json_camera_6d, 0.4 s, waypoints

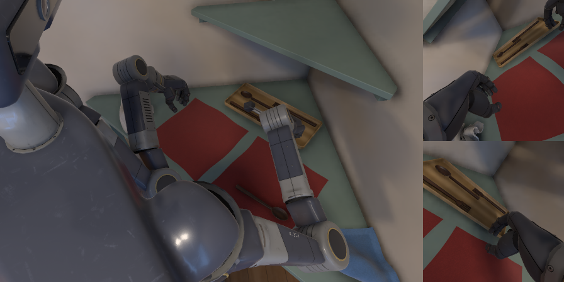R 235 -8 874, 4 59 80, 66 -62 42, 25, tips 15 27 125, 23 66 126, 7 67 126, -10 40 66, -21 39 60. L -108 -118 865, 5 59 81, -65 63 -42, 24, tips 15 -28 125, 21 -67 125, 4 -66 125, -12 -67 122, -28 -69 109. Base. Camera 776, -5 -59 -81
{"right": {"position": [0.235, -0.008, 0.874], "rotation": [-0.751, -0.511, 0.418, 0.659, -0.622, 0.423], "gripper": 0.025, "thumb": [0.015, 0.027, 0.125], "index": [0.023, 0.066, 0.126], "middle": [0.007, 0.067, 0.126], "ring": [-0.010, 0.040, 0.066], "little": [-0.021, 0.039, 0.060]}, "left": {"position": [-0.108, -0.118, 0.865], "rotation": [0.758, 0.503, -0.415, -0.650, 0.632, -0.422], "gripper": 0.024, "thumb": [0.015, -0.028, 0.125], "index": [0.021, -0.067, 0.125], "middle": [0.004, -0.066, 0.125], "ring": [-0.012, -0.067, 0.122], "little": [-0.028, -0.069, 0.109]}, "base": [0.000, 0.000, 0.000]}

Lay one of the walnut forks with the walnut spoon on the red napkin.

{"right": {"position": [0.309, -0.105, 0.960], "rotation": [-0.750, -0.512, 0.418, 0.659, -0.627, 0.415], "gripper": 0.024, "thumb": [0.015, 0.026, 0.125], "index": [0.023, 0.067, 0.126], "middle": [0.007, 0.067, 0.126], "ring": [-0.010, 0.040, 0.065], "little": [-0.021, 0.039, 0.059]}, "left": {"position": [-0.108, -0.118, 0.865], "rotation": [0.758, 0.502, -0.416, -0.651, 0.632, -0.421], "gripper": 0.024, "thumb": [0.015, -0.028, 0.124], "index": [0.021, -0.067, 0.125], "middle": [0.004, -0.066, 0.125], "ring": [-0.012, -0.067, 0.122], "little": [-0.028, -0.068, 0.109]}, "base": [0.000, 0.000, 0.000]}
